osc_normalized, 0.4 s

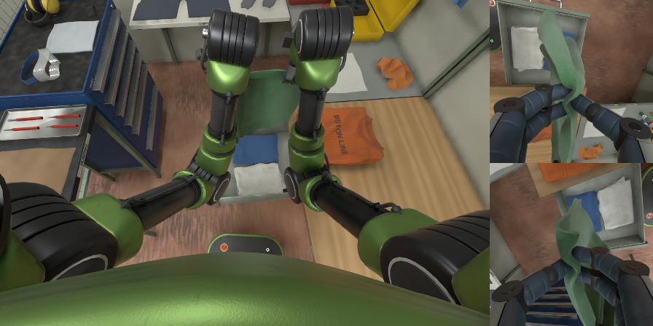R 557 -96 1252, 25 7 -97, -97 8 -24, 0, tips 0 -7 142, 12 9 144, -12 8 144. L 540 41 1252, 25 -4 -97, 95 18 24, 0, tips 0 8 143, 12 -9 145, -12 -9 145. Base. Head 3 66. Camera 94 3 1690, 40 2 -91, 5 -100 0

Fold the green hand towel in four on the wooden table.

[0.000, 0.000, 0.000, 0.000, 0.000, 0.000, 0.99, 0.000, 0.000, 0.000, 0.000, 0.000, 0.000, 0.000, 0.000, 0.000, 0.000, 0.000, 0.000, 0.000, 0.000, 0.000, 1.00, 0.000, 0.000, 0.000, 0.000, 0.000, 0.000, 0.000, 0.000, 0.000, 0.000, 0.000, 0.000, 0.000, 0.000]
